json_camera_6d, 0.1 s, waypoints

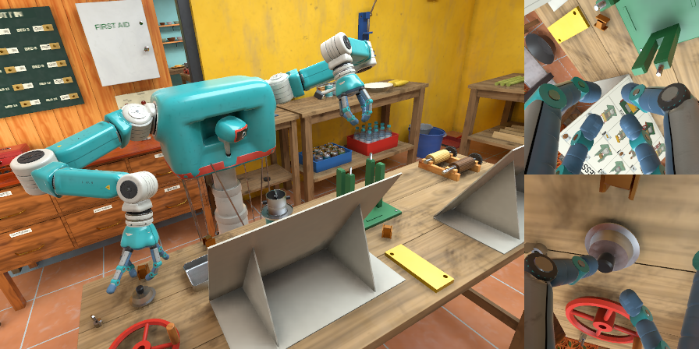R -287 240 713, -1 99 13, 95 5 -32, 29, tips 0 -24 121, 92 0 112, 0 19 121, -92 0 112. L 280 -159 855, 32 95 0, -57 19 80, 27, tips 0 20 123, 21 0 123, 0 -20 123, -20 0 123. Base. Camera 1358, -11 -90 -43
{"right": {"position": [-0.287, 0.240, 0.713], "rotation": [0.327, -0.117, 0.938, 0.945, 0.048, -0.323], "gripper": 0.029, "thumb": [0.000, -0.024, 0.121], "index": [0.092, 0.000, 0.112], "middle": [0.000, 0.019, 0.121], "ring": [-0.092, 0.000, 0.112]}, "left": {"position": [0.280, -0.159, 0.855], "rotation": [-0.759, 0.251, -0.601, -0.569, 0.193, 0.800], "gripper": 0.027, "thumb": [0.000, 0.020, 0.123], "index": [0.021, 0.000, 0.123], "middle": [0.000, -0.020, 0.123], "ring": [-0.020, 0.000, 0.123]}, "base": [0.000, 0.000, 0.000]}

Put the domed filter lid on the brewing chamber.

{"right": {"position": [-0.290, 0.243, 0.712], "rotation": [0.328, -0.116, 0.938, 0.945, 0.048, -0.324], "gripper": 0.029, "thumb": [0.000, -0.026, 0.123], "index": [0.094, 0.000, 0.110], "middle": [0.000, 0.026, 0.124], "ring": [-0.094, 0.000, 0.110]}, "left": {"position": [0.280, -0.159, 0.855], "rotation": [-0.760, 0.252, -0.599, -0.567, 0.193, 0.801], "gripper": 0.027, "thumb": [0.000, 0.020, 0.123], "index": [0.021, 0.000, 0.123], "middle": [0.000, -0.020, 0.123], "ring": [-0.019, 0.000, 0.123]}, "base": [0.000, 0.000, 0.001]}
